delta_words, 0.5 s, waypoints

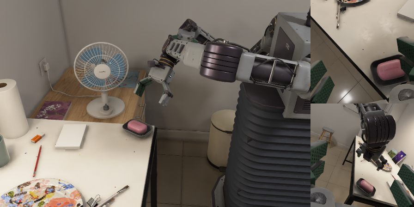R 121 521 1276, -20 7 -98, -97 -17 18, 112. L -25 629 1010, -42 70 -57, -80 0 60, 112. Camera 810, 0 54 84, 100 0 0

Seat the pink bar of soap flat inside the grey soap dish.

done
